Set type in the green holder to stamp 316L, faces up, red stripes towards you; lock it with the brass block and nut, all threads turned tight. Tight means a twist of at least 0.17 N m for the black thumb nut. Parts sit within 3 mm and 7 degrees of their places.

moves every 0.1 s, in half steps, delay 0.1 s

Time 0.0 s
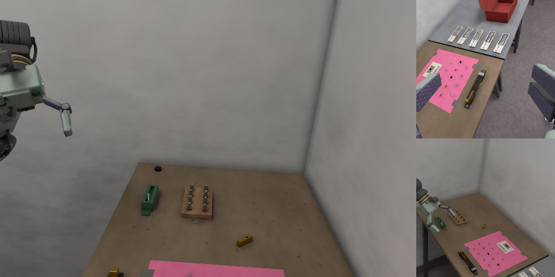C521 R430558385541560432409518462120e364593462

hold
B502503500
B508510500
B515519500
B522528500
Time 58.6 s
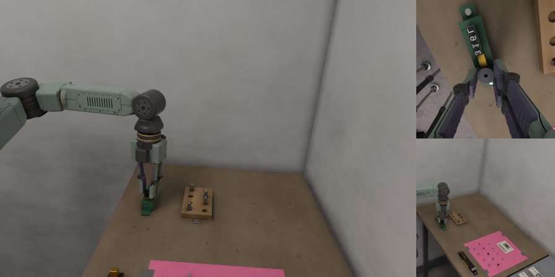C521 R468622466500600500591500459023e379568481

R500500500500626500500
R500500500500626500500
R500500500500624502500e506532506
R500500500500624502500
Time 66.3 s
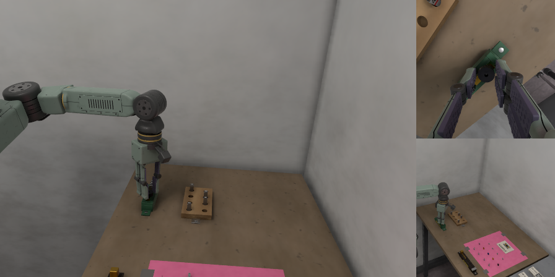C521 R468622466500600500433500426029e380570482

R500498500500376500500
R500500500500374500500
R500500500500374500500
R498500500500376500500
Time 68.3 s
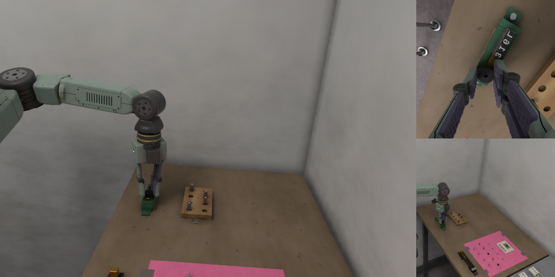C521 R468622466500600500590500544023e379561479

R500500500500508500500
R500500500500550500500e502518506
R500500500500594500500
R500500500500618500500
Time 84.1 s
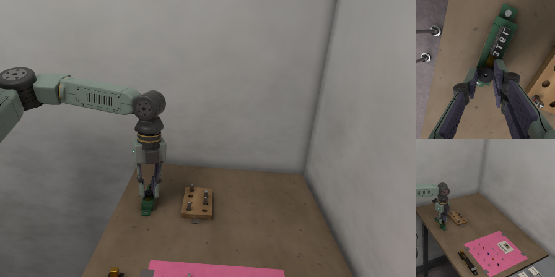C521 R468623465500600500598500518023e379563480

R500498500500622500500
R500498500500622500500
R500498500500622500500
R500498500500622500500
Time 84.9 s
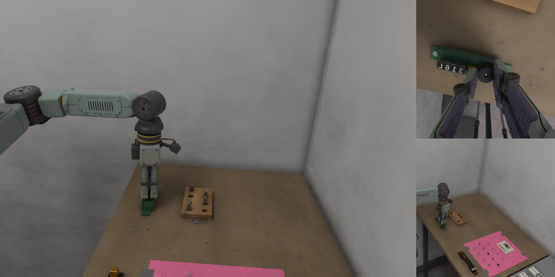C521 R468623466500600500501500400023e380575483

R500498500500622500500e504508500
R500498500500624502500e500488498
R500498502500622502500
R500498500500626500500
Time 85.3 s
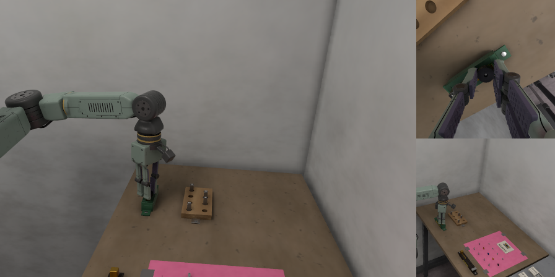C521 R468623466500600500433500426023e380575483

R500500502500616500500
R500500500500574500500
R500500502500532500500
R500500502500506500500
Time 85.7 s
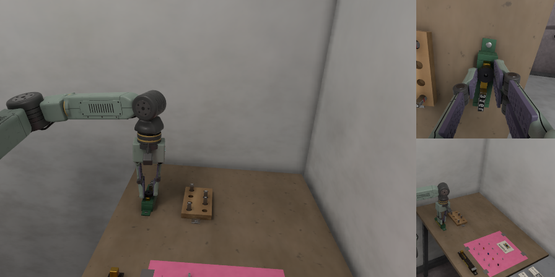C521 R468623465500600500400500492023e381578483

hold
R500500500500508500500e498488498
R500500500500548500500e496472496
R500500500500584500500
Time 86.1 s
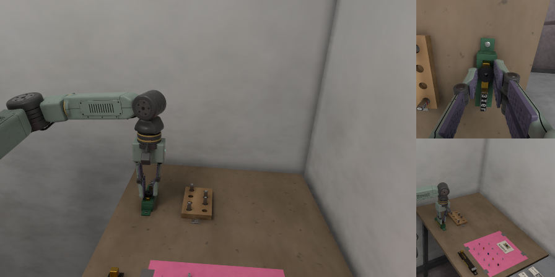C521 R468623465500600500400500497023e381577483

R500500500500570500500
hold
hold
R500500502502502500500
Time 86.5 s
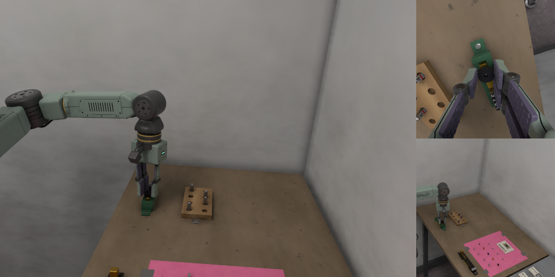C521 R468623465500600499407500537023e381576483

hold
R500500502500500500510
R500500502500500500506
hold
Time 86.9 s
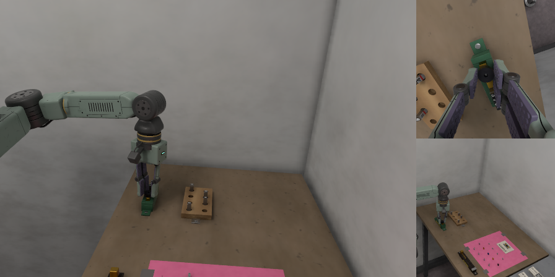C521 R468623465500600500407500538024e381576483

hold
R500496500
R500476500
R500452500500498498500
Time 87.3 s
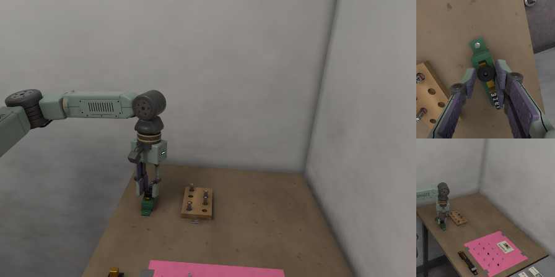C521 R468622466500600500407500538029e381576483

R498436496504492490500
R494434494508484480540
R490444492516474462500
R486460490521464448500
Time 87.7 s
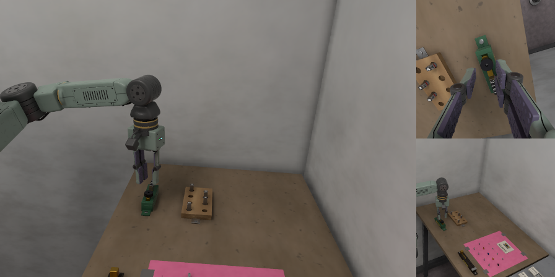C521 R468611465507600503406506532029e377570482

R484468488527458440500
R484470486527460444500
R488474488524468456500e452516493
R492482494516478470500e484534502
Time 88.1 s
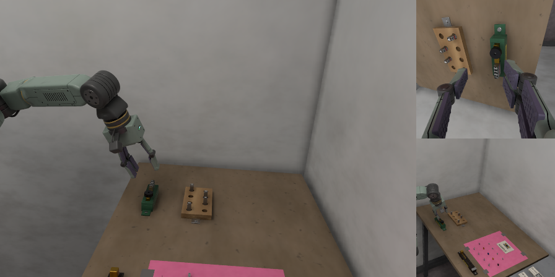C521 R465603463540587527409539511058e358570480

R498492498508488486500e500526506
Re504510504
hold
hold
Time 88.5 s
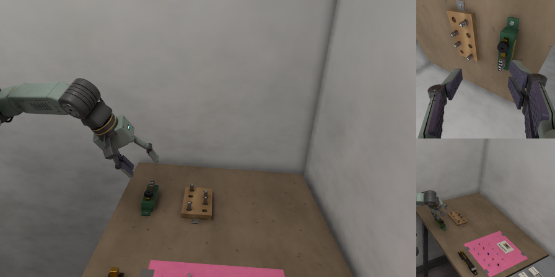C521 R464601462549579538414551505069e357574480

R500504502498486502464
R500506504496466506500
R502508506490440510500
R502512506486418510500
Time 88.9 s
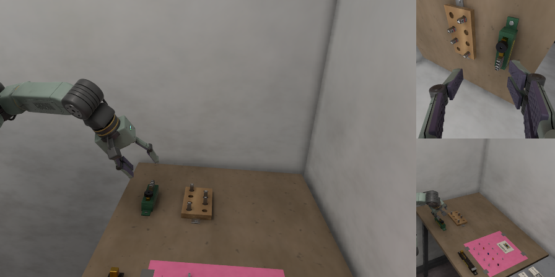C521 R464601462543580542413549495064e361571480

R502512504482406510500
R502514504480402508500e596438481
R502512504480402504500e574444477
R500512504480400498500e560466481
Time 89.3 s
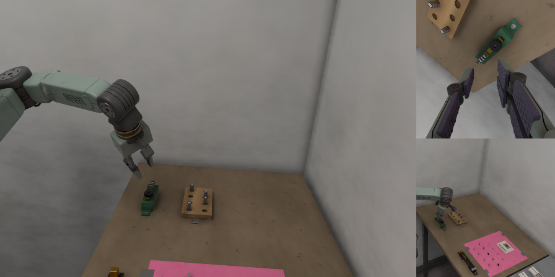C521 R464604463508588547431539439033e381558478

R502512502480400494500
R504514502480402490500
R506514502482400488500
R504514504486402486500
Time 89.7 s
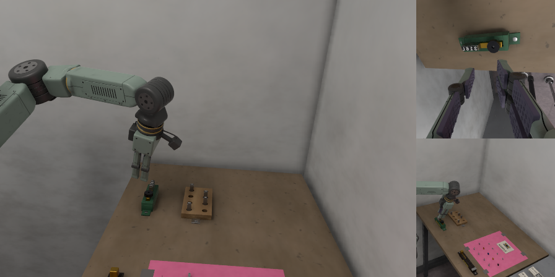C521 R465607464482594529491528404033e391555476

R506512504490402482500
R506512502492402480500
R508512502496402478500
R508514504498402476500e460516510
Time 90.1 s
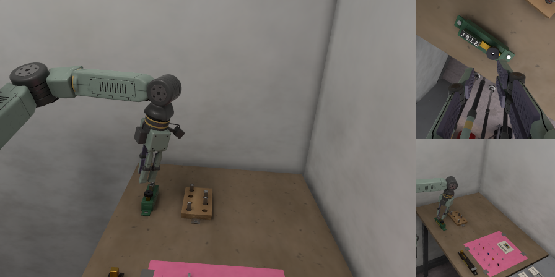C521 R466609464481598506558516420033e389556477

R508512506502404478500e458512508
R508514506506408480500e460500502
R506518504506428486500
R504526502504450490500
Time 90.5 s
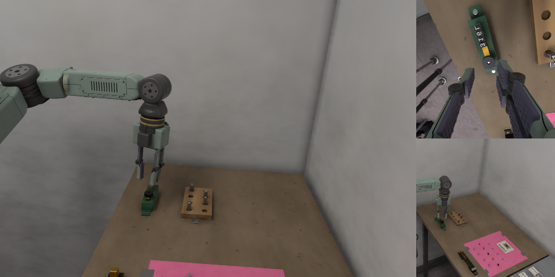C521 R468612465495600498597504475033e381558478

R502536502502476494500
R500544500502492498500
R500540500
R500528500
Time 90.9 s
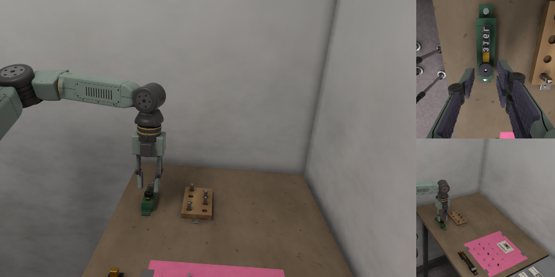C521 R468619466500600500600500499033e379559479

R500514500
hold
R500500500
hold
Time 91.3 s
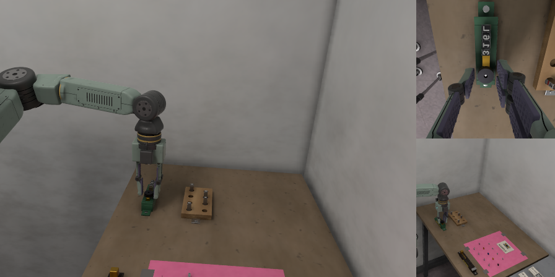C521 R468623466500600500600500498033e379560479

R500498500500500500467
hold
R500500500
hold
hold
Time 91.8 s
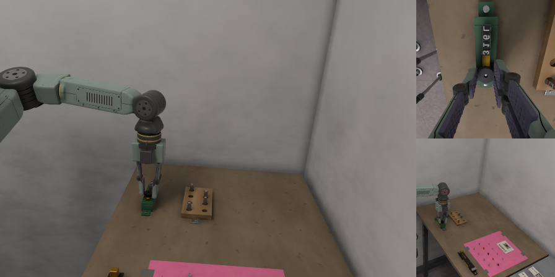C521 R468623466500600500600500499024e379560479

hold
R500500500500508500500
R500500500500550500500
R500500500500596500500
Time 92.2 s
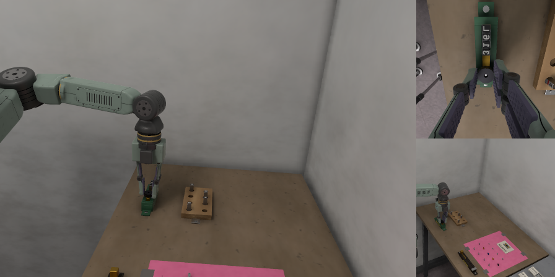C521 R468623466500600500600500493023e379561479

R500500500500620500500
R500500500500626500500
R500500502500628500500
R500500502500628500500
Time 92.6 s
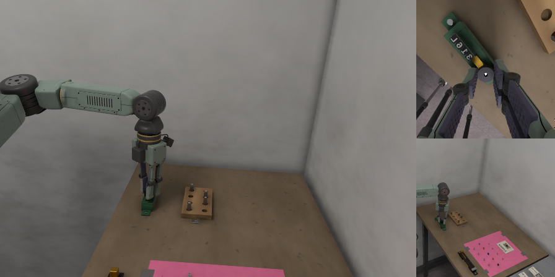C521 R468623465500600500570500429024e379566481

R500500500500628500500
R500500502500624500500
R498500500500610502500
R500500502500590500500
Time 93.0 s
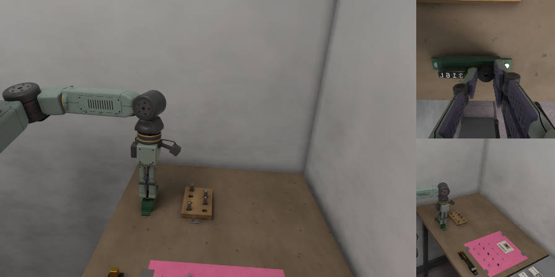C521 R468622466500600500489500401024e380572482

R500502502500560500500
R498502502500534500500
R500502500500514500500
hold
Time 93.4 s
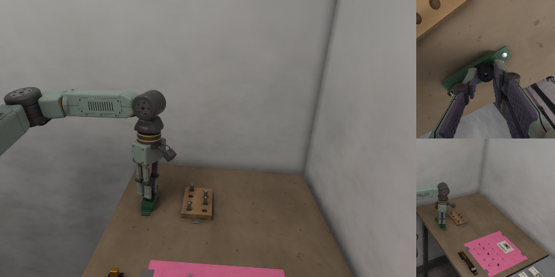C521 R468622466500600500445500416023e380574483

hold
R500500502500550500500
R500500500500600500500
R500500502500624500500e498498500
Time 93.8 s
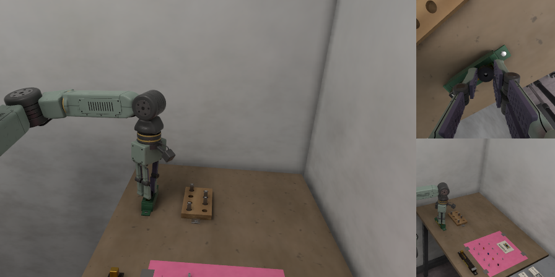C521 R468623466500600500434500425023e380575483

R498500502500618502500
R500500500500580502500
hold
hold
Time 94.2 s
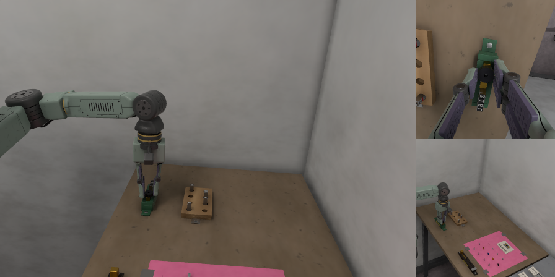C521 R468623465500600500400500490023e381576483

hold
R498500502500542500500
R498500502500576500500
R500500500500570500500
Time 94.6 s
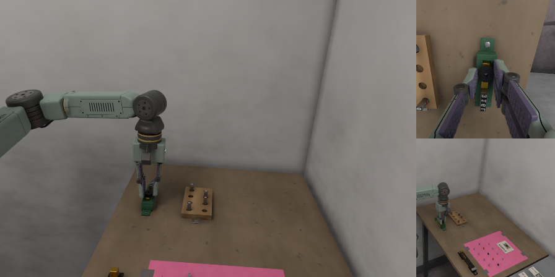C521 R468623466500600500400500502023e381576483

R500500500502540500500
hold
R500500502500506500500
hold
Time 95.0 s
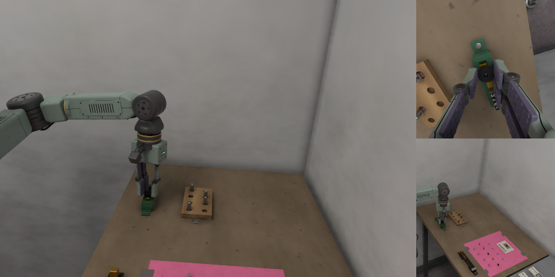C521 R468623465500600500406500535023e381578483

hold
R500500502502500500510
R500500502502500500506
hold
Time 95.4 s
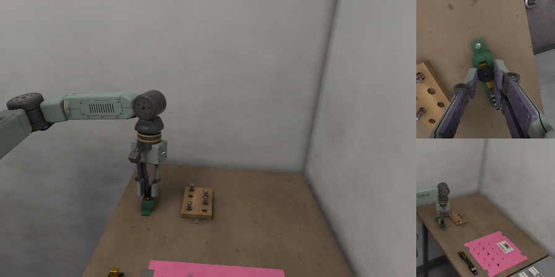C521 R468623465500600500407500536023e381578483

hold
R500496500
R500476500e500466494
R500452498500498498500e492442490
